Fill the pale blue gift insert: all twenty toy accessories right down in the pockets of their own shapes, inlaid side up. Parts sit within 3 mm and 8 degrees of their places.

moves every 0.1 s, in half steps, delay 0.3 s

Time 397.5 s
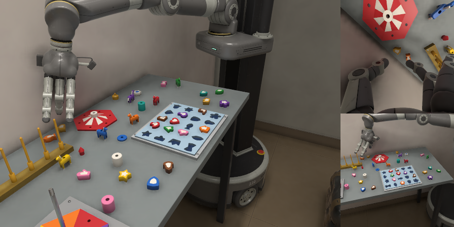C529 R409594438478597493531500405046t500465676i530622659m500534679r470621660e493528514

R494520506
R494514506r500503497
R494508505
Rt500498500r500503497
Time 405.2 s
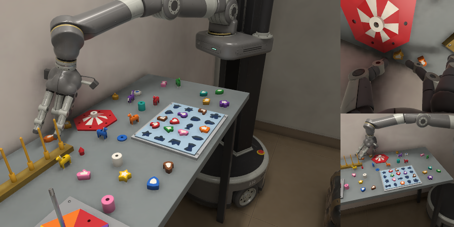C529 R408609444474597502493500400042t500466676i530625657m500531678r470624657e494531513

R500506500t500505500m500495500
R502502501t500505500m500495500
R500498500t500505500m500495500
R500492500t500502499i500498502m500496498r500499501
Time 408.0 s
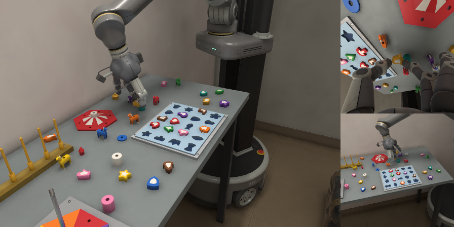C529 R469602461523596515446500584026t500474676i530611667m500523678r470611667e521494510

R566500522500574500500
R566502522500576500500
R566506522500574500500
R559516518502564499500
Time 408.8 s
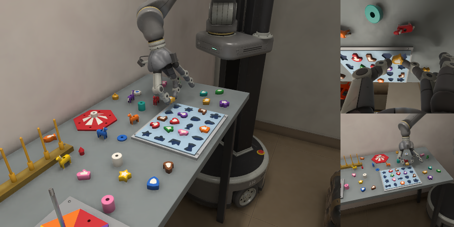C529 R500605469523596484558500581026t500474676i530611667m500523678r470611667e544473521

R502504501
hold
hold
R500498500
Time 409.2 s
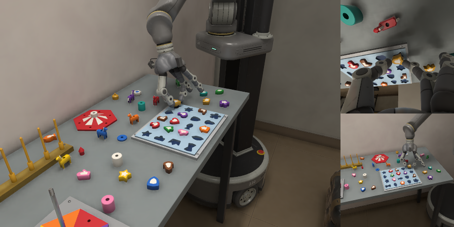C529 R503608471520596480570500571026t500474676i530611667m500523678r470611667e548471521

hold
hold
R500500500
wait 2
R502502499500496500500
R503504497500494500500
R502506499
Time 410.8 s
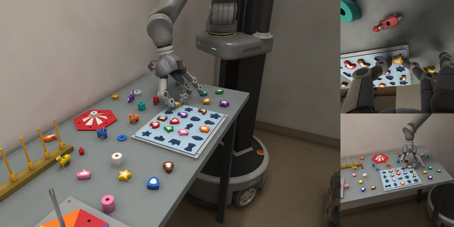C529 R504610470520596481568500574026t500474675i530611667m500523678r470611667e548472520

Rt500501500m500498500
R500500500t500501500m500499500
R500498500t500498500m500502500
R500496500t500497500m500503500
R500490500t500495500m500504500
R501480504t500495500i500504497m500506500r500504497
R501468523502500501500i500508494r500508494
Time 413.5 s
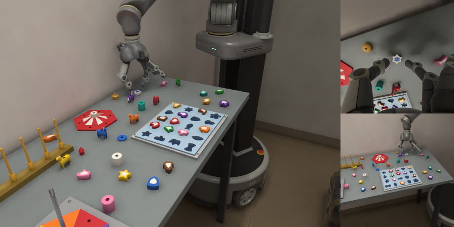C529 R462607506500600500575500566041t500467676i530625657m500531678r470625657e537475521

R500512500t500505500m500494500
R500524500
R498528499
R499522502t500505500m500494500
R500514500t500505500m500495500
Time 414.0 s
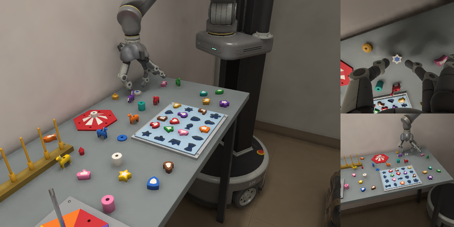C529 R462608506500600500575500566039t500468676i530625657m500530678r470625657e536475520

R500508500m500494500
R500502500t500505500m500494500
R500498500t500501500m500496499
R500490500t500502499i500497503m500495498r500497503
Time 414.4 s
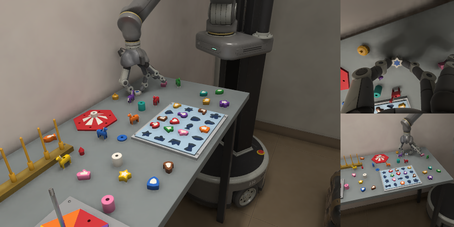C529 R462613506500600500575500566026t500474676i530625657m500523678r470625657e534478519

R500482500i500495504r500495504
R500470500i500494505m500496498r500494505
R502460499500498500500i500495504r500495504
R514458490502488501500i500494505r500494505
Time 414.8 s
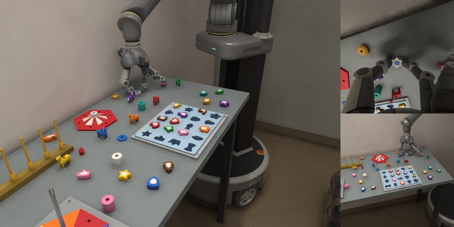C529 R462612506500600500575500566023t500474676i530624658m500521679r470624658e535477519

R530464478502478501500
R550480461500464500500
R566494449500450500500i500500499r500500499
R582500437501438498500
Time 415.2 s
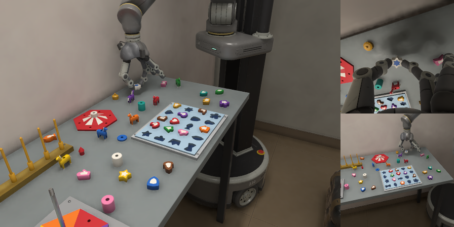C529 R463605506500600500574500567023t500474676i530618663m500521678r470618663e539473522

R591500429501432498500i500501499r500500499
R596500427500430500500i500496502r500496502
R596500427500430500500
R596502425500430500500
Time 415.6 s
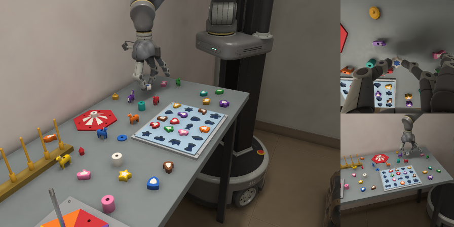C529 R475602496500600500549500587023t500474676i530614666m500521678r470614666e546469525

R593508428499430498500
R582520437499438498500
R564528448498450499500
R547526462500466500500
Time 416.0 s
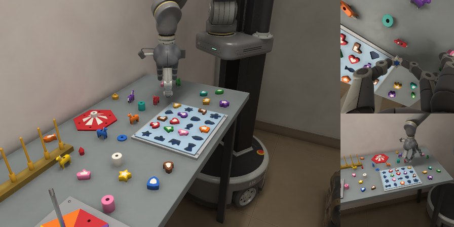C529 R498602478499600500490499600023t500474676i530610667m500521678r470611667e554467527

R530516478500478500500
R514508490
R502502499498498499500
hold
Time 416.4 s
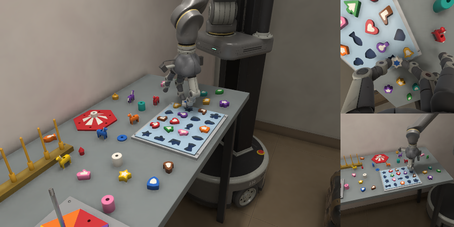C529 R512606467500600500455500589023t500474676i530610667m500521678r470610667e557469523

hold
hold
hold
hold
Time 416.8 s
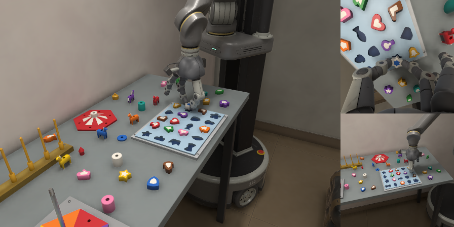C529 R515608465500600500449500586023t500474676i530610667m500521678r470610667e557470522

R498504499
R498510499
R498512499
R500508500
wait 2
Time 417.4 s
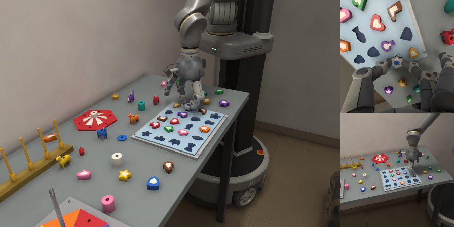C529 R515609465500600500449500586023t500474676i530610667m500521678r470610667e557470521

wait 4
Rt500502500m500498500
Rt500499500m500499500
R500498500t500498500m500502500
R500496500t500497500m500503500
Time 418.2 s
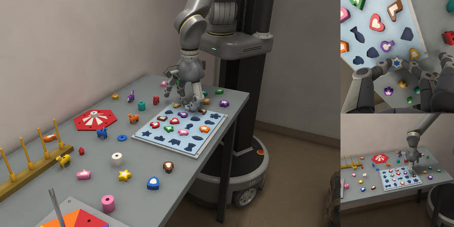C529 R515610465500600500449500586023t500474676i530610667m500521678r470610667e556471521

R500488500t500496500m500504500
R501480502500498500500t500492500i500505497m500510500r500505497
R513470512t500494500i500509494r500509494
R528464525501496498500i500511492r500511492
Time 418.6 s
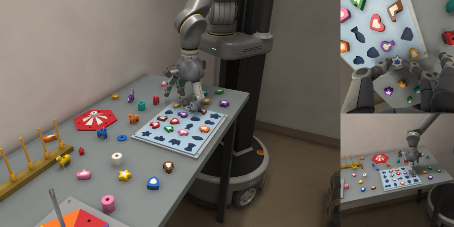C529 R515610465500600500449500586027t500473676i530610667m500522678r470610667e556471521

R543474543500494500500i500509493r500509493
R556492555500492500500i500506495
R560510556500492500500i500504497r500503497
R555518552502492501500
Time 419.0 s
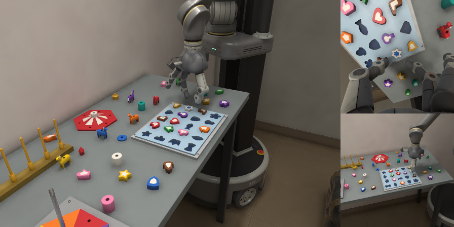C529 R519603469500600500447500585043t500466676i530619661m500532678r470620661e558467527

R540518539502494499500r500501499
R526514525r500501499
R511510512
hold
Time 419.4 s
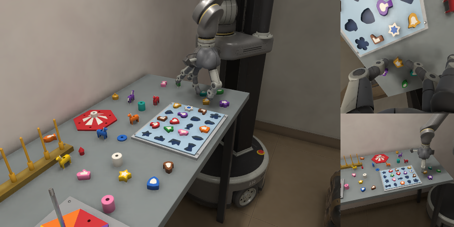C529 R531605480500600500442500581043t500466676i530625657m500532678r470623657e562461536

R500500500500498500500
hold
hold
hold
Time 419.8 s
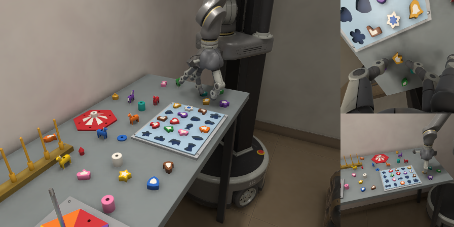C529 R534607483500600500441500581043t500466676i530625657m500532678r470624657e563461537

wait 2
R500512500t500505500m500494500
R502524501
R500528500t500505500
R499522502t500505500m500494500
R499514502t500505500m500494500
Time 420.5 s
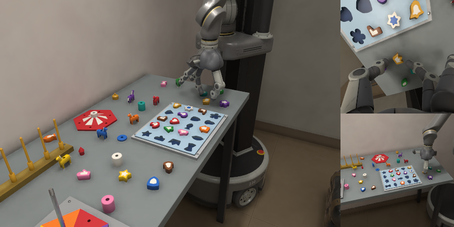C529 R534608482500600500441500581042t500466676i530625657m500531678r470624657e563461536

R500508500t500505500m500494500
Rt500505500m500494500
R499496498500498500500t500502499i500499501m500496498r500500501
R494490486500490500500t500502499i500495504m500495498r500498502
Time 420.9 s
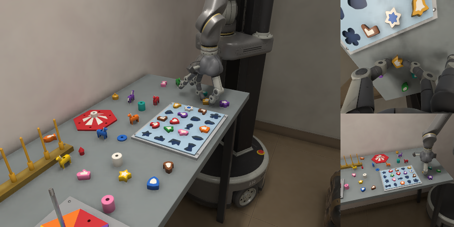C529 R534613483500600500441500581028t500473676i530625657m500524678r470624657e562463532

R485482468500482500500i500494505r500494505
R475470446500470500500t500503499i500493506r500493506
R468460427500458500500i500492506r500493506
R460460411500450500500r500493505
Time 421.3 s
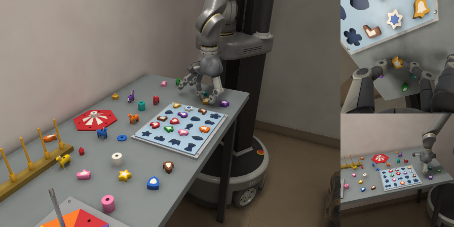C529 R533612481500600500438500578026t500474676i530623658m500522678r470625657e562463532

R455466401500444500500i500497502r500494505
R452480397500440500500i500497502r500495503
R452494397500440500500
R452500396498440499500r500499500
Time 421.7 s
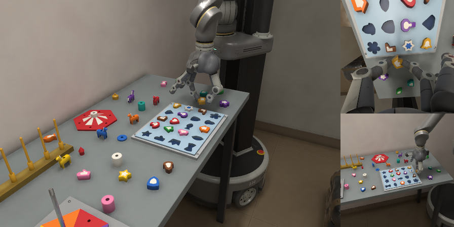C529 R526604466500600500418500557026t500474676i530614666m500522678r470616664e558466528

R452500396498440499500r500499500
R452502397498442499500
R454508398498442499500
R458522410498448499500
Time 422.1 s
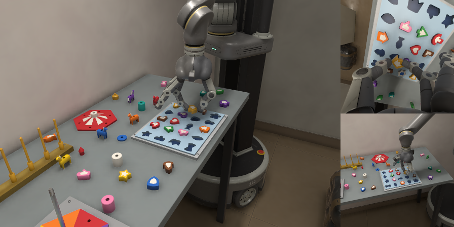C529 R516602443500600501401500514026t500474676i530611667m500522678r470611667e549476516

R466532427498458501500
R478526449498472501500
R487516469498482499500
R494508486
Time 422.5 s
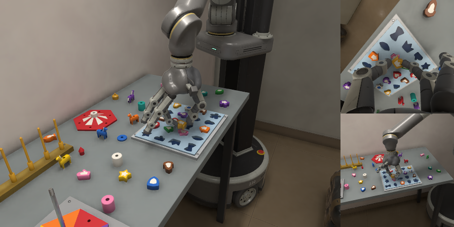C529 R506604421500600501404501471026t500474676i530611667m500522678r470610668e539493504

hold
R502500499498500501500
hold
hold
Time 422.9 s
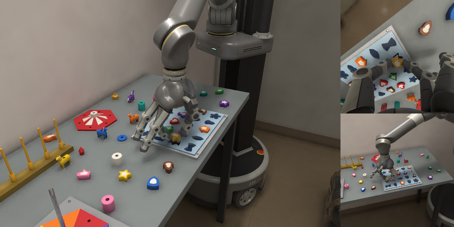C529 R502608413500600501410501457026t500474676i530611667m500522678r470610668e535503499

hold
hold
hold
R498502501500496500500
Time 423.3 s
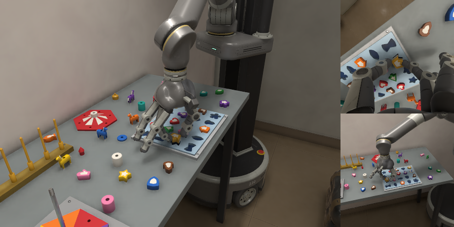C529 R502608413500600500410500457026t500474676i530611667m500522678r470610668e535502499

R496504501500494500500
R498506499500496500500
R500506500
R500506500
R500508500
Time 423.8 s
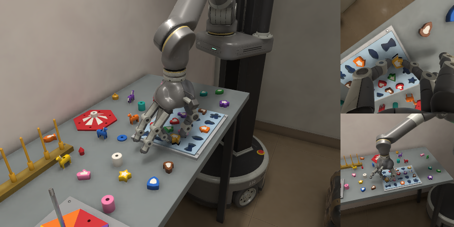C529 R502609413500600500411500454026t500474676i530611667m500522678r470610668e535502499

hold
hold
hold
hold
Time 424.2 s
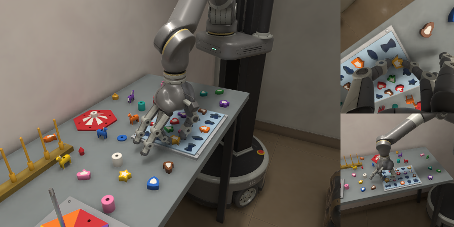C529 R502610413500600500411500454026t500474676i530611667m500522678r470610668e535503498

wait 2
R500496500
R500490500
R500488500
R500490500
R500494500
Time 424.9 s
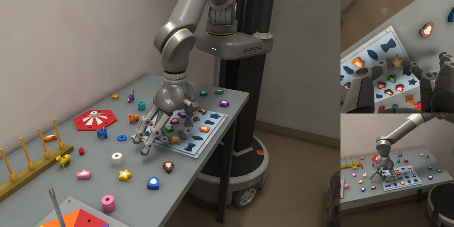C529 R502610413500600500411500454026t500474676i530611667m500522678r470610668e535503498

hold
hold
hold
hold
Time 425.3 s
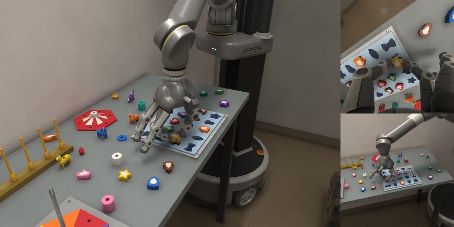C529 R502608413500600500411500454026t500474676i530611667m500522678r470610668e535502499

hold
hold
R500504500500498500500
R500510500
R500512500
R500508500
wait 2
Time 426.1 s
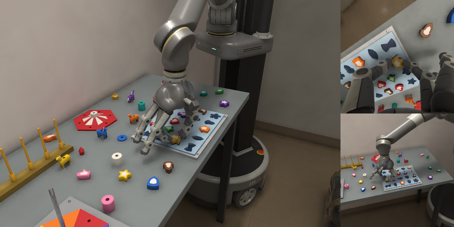C529 R502610413500600500412500453026t500474676i530611667m500522678r470610668e535503499

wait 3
Rt500502499m500498499
Rt500501500m500499500
R500498500t500498500m500502500
R501496498t500497500m500503500
R505488485496504501500t500496500m500504500
R508480467489512501500t500492500i500504497m500508500r500504497
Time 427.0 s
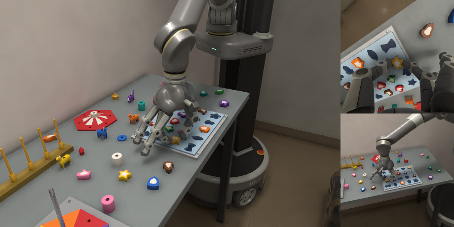C529 R502610413500600500412500453026t500473676i530611667m500523678r470610668e535503498

R509468444483520501500t500494500i500508494m500508500r500509494
R505464428479526502500i500510492r500509494
R495472415473532500500i500509493r500508495
R482488409467534498500i500506495r500507495
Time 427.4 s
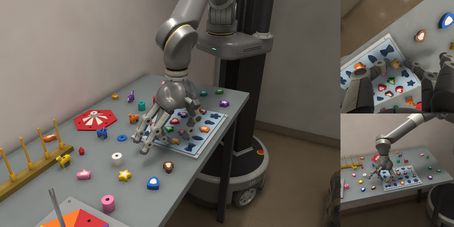C529 R503607408499600495409497459038t500468676i530613666m500529678r470612666e536503498

R465498410466536496500i500504497
R452504416466536494500r500502498
R446516429468530494500
R448528444473524494500r500502498
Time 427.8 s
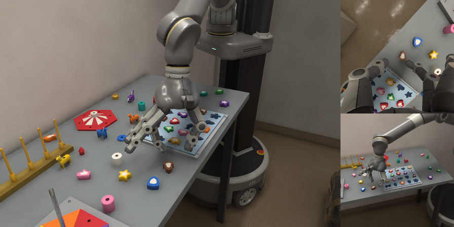C529 R502602391496597478402492480045t500465676i530623659m500533678r470622659e536508496

R457526462478518495500
R469518478486512498500
R484508491
hold
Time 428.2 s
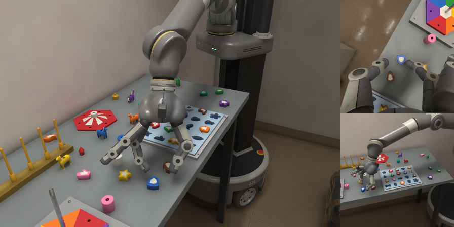C529 R492605375494591459400495504045t500465676i530625657m500533678r470622660e531520493

R498500499498500499500
Rr500503497
hold
hold
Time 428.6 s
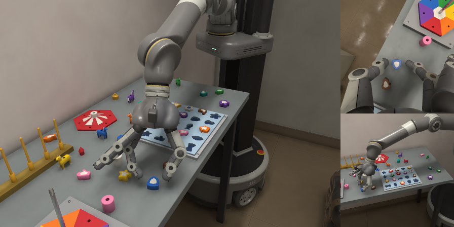C529 R487607371492588454401496510045t500465676i530625657m500533678r470622659e529523493

hold
Rr500504496
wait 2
R500512500t500506500m500495500r500503498
R500524500
R500528500m500495500
R499522502t500506500m500495500
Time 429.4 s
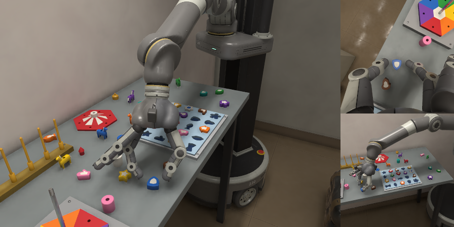C529 R487607371493588453401497510045t500465676i530625657m500533678r470622659e529523493

R499514502t500506500m500495500
R500508500t500506500m500495500
R500502500t500506500m500495500
R500500500t500502499m500497499r500499501
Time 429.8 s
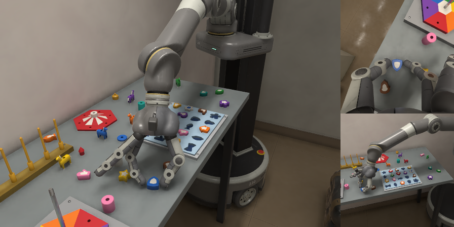C529 R487613372493588454401497510031t500472676i530625657m500527678r470624657e528526492

R498492499t500503499i500497503m500495498r500495505
R500482500i500495504r500493506
R500468500t500504499i500494505m500494498r500493506
R499458504i500495504
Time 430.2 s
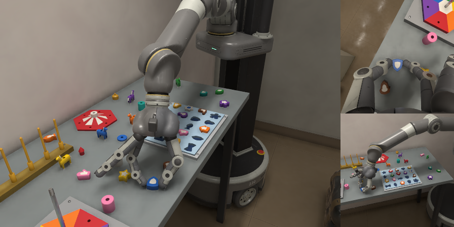C529 R487613371493588453401497510027t500475677i530625657m500525679r470624657e528526492

R494448519500502500500i500494505r500495503
R488442538500506500500
R481460561500510500500r500496502
R476486578502512501500i500500499r500497502
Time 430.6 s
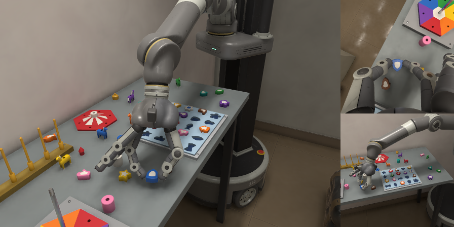C529 R487606372493588453401497510026t500475676i530618663m500524678r470617664e529523493

R471500596502514501500
R467500609501518498500i500500499
R464500619502520499500i500496502r500499501
R464502619502520501500
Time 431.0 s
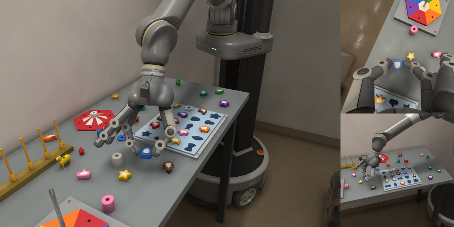C529 R482599386488588454402496518026t500475676i530614666m500524678r470612666e530504500

R464502619502520501500
R461500620502520499500
R462500618502518499500
R462502616502518499500
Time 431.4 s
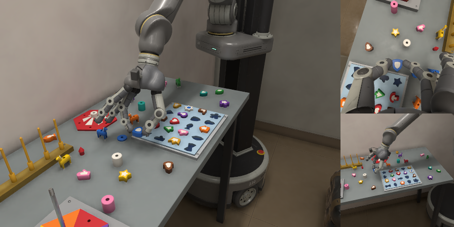C529 R475599412482588456405496532026t500475676i530611667m500524678r470611668e530486512

R464502617502520499500
R463504614502520501500
R467524601502516501500
R474546584502514499500
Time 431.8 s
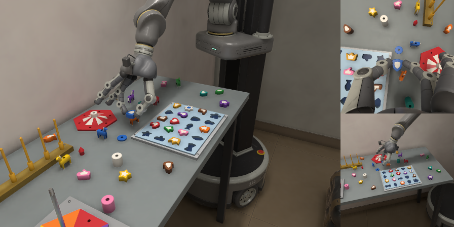C529 R467599435477588458410497544026t500475676i530610667m500524678r470611668e529475525

R480552559501510498500
R489542536500506500500
R494528519502504501500
R500518506
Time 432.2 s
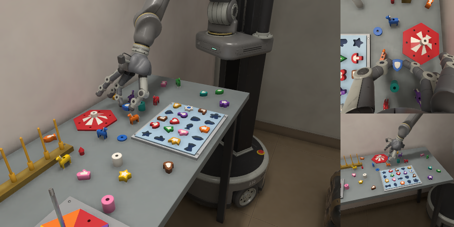C529 R459606459471588463417497556026t500475676i530610667m500524678r470611668e525471533

R500508500
hold
hold
hold
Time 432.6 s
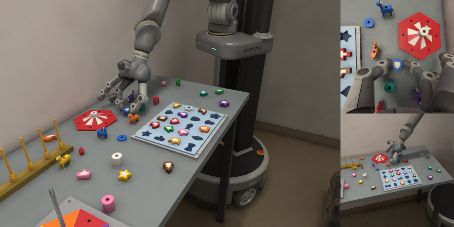C529 R458611462471588464418496558026t500475676i530610667m500524678r470611668e521473533

R500506500
R500512500
R500510500
hold
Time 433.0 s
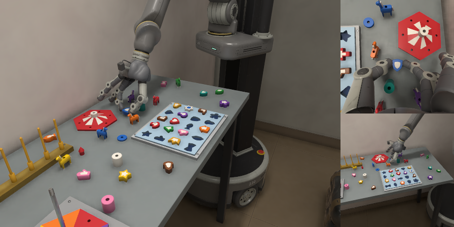C529 R458611462471588464418496558026t500475676i530610667m500524678r470611668e520473533

hold
Rt500502499m500497499
R500498500t500499500m500499500
Rt500498500m500502500
R500496500t500497500m500503500
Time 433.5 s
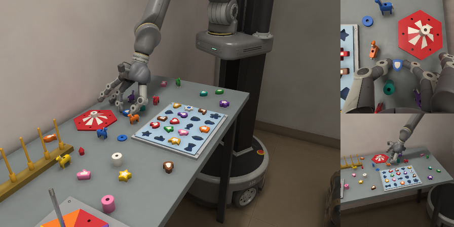C529 R458613462471588464418496558026t500475676i530610667m500525678r470611668e519474532

R500488500506500494500t500496500m500504500
R499480498513500485500t500491500i500504498m500508500r500504497
R497476495521500479500i500508494m500506500r500509494e518508476
R497474497528500475500i500509493r500511492e502518473
R496480499533500474500i500509493r500509493e489530467
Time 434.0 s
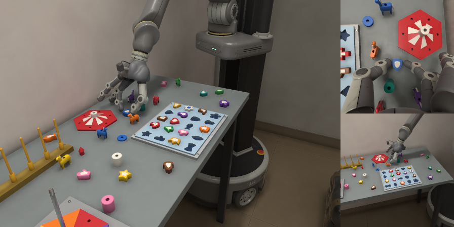C529 R458611463474590466418498558033t500472676i530610667m500528678r470611668e521473532

R496490499535500475500t500499500i500505496r500505496
R497498497529500480500i500503498r500504497
R497500497521500486500i500503498
R498500499513500491500
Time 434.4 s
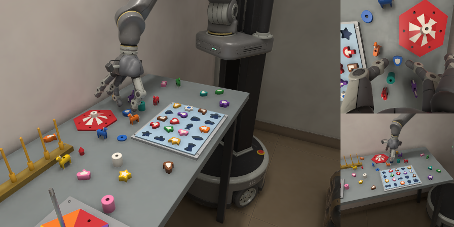C529 R458607462491599486418500557045t500465676i530621660m500533678r470621660e522477526

R500500500
R502500501500500500500
hold
R500500500
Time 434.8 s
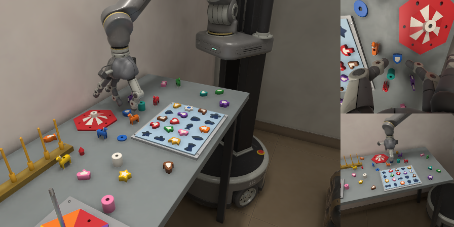C529 R458607462500600500418500558045t500465676i530625657m500533678r470624658e519485520

hold
hold
hold
R498512499t500506500m500494500
